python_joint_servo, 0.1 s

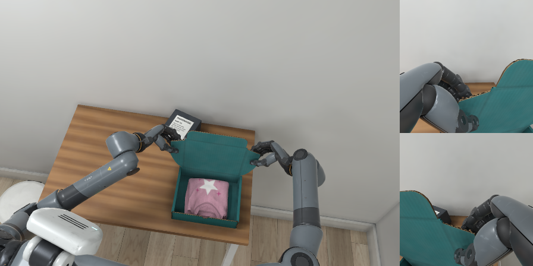R joints 55 75 -56 69 144 -51 -7, 663 -330 195, -10 76 -64, 99 13 0, 22, tips 17 27 123, 25 67 124, 6 65 125, -14 68 121. L joints 31 18 -35 104 23 -57 78, 630 -60 195, 9 -76 -64, -99 -13 1, 22, tips 17 -27 124, 25 -66 125, 6 -66 125, -14 -66 121. Torso joints 636. Base. Camera -112 -246 1323, 58 9 -81, 25 -97 8
right.servo_j([0.957, 1.305, -0.986, 1.211, 2.508, -0.889, -0.130])
right.gripper.move(0.022)
right.move_thumb(0.017, 0.027, 0.123)
right.move_index(0.025, 0.067, 0.124)
right.move_middle(0.006, 0.065, 0.125)
right.move_ring(-0.014, 0.068, 0.121)
left.servo_j([0.543, 0.323, -0.603, 1.817, 0.400, -0.998, 1.363])
left.gripper.move(0.022)
left.move_thumb(0.017, -0.027, 0.124)
left.move_index(0.025, -0.066, 0.125)
left.move_middle(0.006, -0.066, 0.125)
left.move_ring(-0.014, -0.066, 0.121)
torso.move(0.636)
base.move(0.000, 0.000, 0.000)

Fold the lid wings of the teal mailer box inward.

right.gripper.move(0.015)
right.move_thumb(0.017, 0.030, 0.123)
right.move_index(0.025, 0.062, 0.124)
right.move_middle(0.006, 0.060, 0.124)
right.move_ring(-0.014, 0.064, 0.121)
left.gripper.move(0.014)
left.move_thumb(0.017, -0.031, 0.124)
left.move_index(0.025, -0.061, 0.125)
left.move_middle(0.006, -0.061, 0.125)
left.move_ring(-0.014, -0.061, 0.121)
